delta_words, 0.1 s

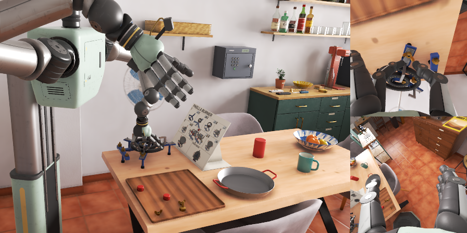R 31 148 760, 80 60 1, -13 19 -97, 126, tips 0 -75 145, 23 74 147, 0 74 147, -23 74 147. L -131 666 1573, 2 97 23, -99 5 -14, 16, tips 0 17 145, 23 -101 131, 0 -16 146, -23 -103 129. Base. Camera 789, 2 29 96, 100 -6 0

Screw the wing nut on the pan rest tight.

R right 0 L right 1 up 1 ccw 9 tipright 2 open 1t500500500i500498498m500500500r500500500 B500500500
